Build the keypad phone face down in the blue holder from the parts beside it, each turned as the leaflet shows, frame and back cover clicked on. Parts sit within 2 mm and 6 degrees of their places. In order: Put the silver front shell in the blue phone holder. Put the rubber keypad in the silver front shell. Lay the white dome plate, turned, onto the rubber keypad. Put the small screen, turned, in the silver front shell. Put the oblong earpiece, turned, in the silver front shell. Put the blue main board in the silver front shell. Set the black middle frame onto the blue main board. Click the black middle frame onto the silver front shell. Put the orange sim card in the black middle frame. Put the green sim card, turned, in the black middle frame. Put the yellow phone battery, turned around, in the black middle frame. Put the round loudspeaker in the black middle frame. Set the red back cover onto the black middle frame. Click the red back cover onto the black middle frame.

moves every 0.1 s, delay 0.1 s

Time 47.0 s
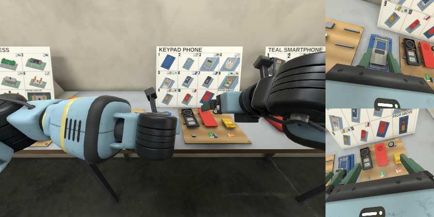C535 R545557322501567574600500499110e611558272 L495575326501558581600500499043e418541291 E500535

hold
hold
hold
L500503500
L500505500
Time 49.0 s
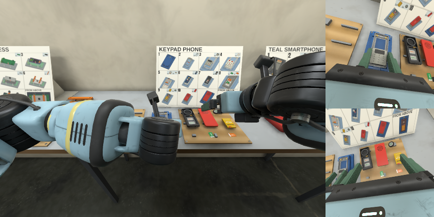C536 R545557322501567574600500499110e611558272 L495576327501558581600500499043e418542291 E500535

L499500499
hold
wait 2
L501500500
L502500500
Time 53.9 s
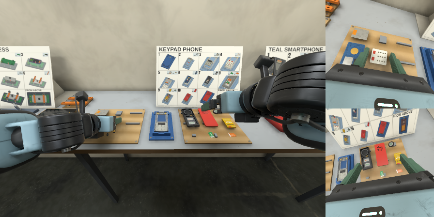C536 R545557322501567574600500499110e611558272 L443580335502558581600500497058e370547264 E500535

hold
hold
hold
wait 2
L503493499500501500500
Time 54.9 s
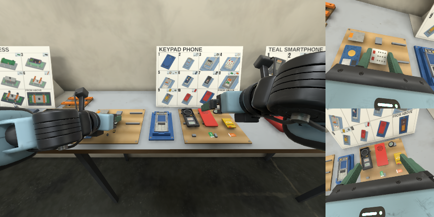C536 R545557322501567574600500499110e611558272 L449576334512558581599500486045e370545264 E500535

L532494494500526500500
L530496494500528500500
L530497494500529500500e498496497
L529498494500529500500e499494499
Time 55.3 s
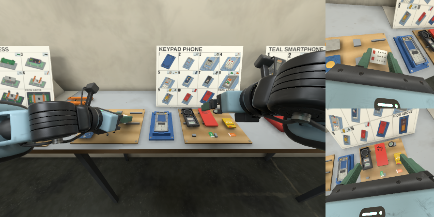C536 R545557322501567574600500499110e611558272 L461574332537558572589500454045e369544263 E500535

L528498495500528500500e504494504
L527499495500528500500e506496507
L527498495500527499500e509497510
L527499495500527500500e514503515
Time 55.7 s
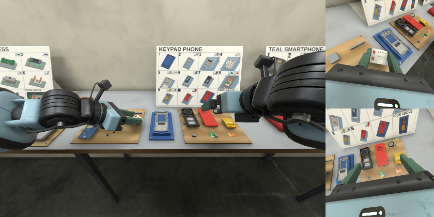C536 R545557322501567574600500499110e611558272 L475573329566558547558500419045e372542266 E500535

L528499494500528500500
L530500493500528500500
L531500493500527500500
L529500493500523499500
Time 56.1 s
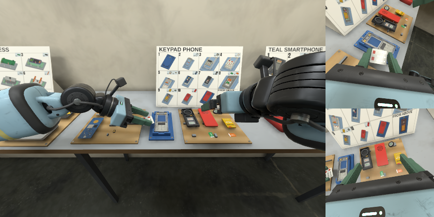C536 R545557322501567574600500499110e611558272 L485573327579558521526499404045e378546272 E500535

L525502494500517499500
L517505496501510500500
L510506498501505500500
L504504499500502500500
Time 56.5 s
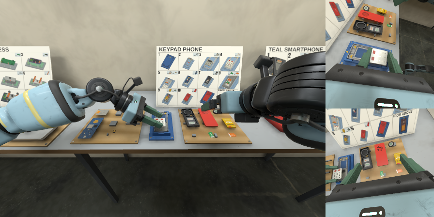C536 R545557322501567574600500499110e611558272 L496574324582557499499500400045e389551280 E500535

hold
hold
L501503500
L501505501
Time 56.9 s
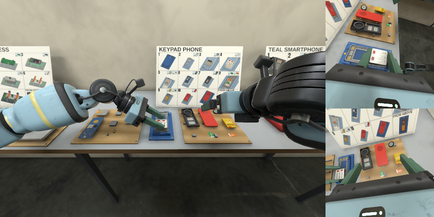C536 R545557322501567574600500499110e611558272 L497575324582557498498500400045e390552280 E500535

L500505500
L500503500
hold
hold
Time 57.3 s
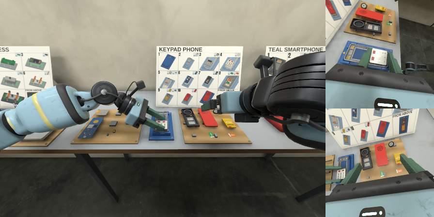C536 R545557322501567574600500499110e611558272 L497577324582557498498500400045e390552280 E500535

hold
L500500500500501499508
hold
L500500500500500500500
hold
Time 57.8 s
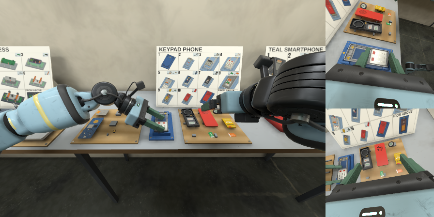C536 R545557322501567574600500499110e611558272 L497577324582557498498499400053e390553280 E500535

L500498500
L500495500
L500493500
hold
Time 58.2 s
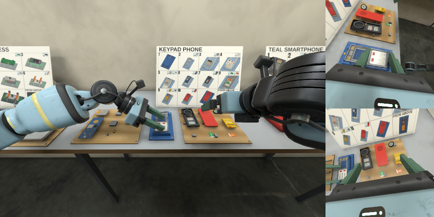C536 R545557322501567574600500499110e611558272 L497575324582557498498500400053e390552280 E500535

hold
hold
L496495501
L489490504
L475490509
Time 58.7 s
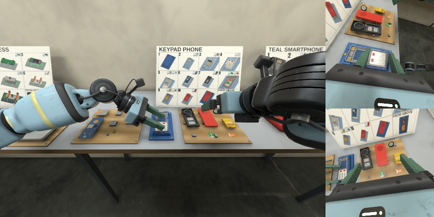C536 R545557322501567574600500499110e611558272 L496573325582557498498500400053e389551280 E500535

L462494514500500500497e484498490
L451497518e482498488
L446499520
L444500520
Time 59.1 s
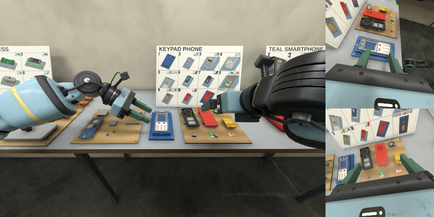C536 R545557322501567574600500499110e611558272 L479570331583556498498500400050e382551275 E500535

L444502520499499501500
L445502520
L446502520
L445502521
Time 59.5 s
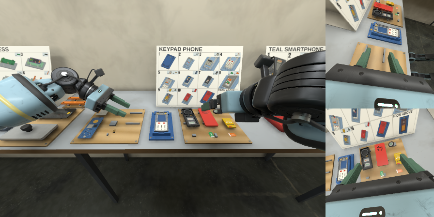C536 R545557322501567574600500499110e611558272 L455571340582557498499499400050e378552272 E500535

L447504520
L455505517
L465505513
L478506508
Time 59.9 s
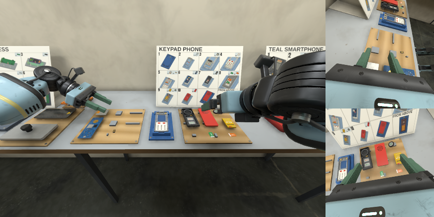C536 R545557322501567574600500499110e611558272 L434573348582556498499499400050e380552273 E500535

L487507505
hold
L499502501
Le499496499
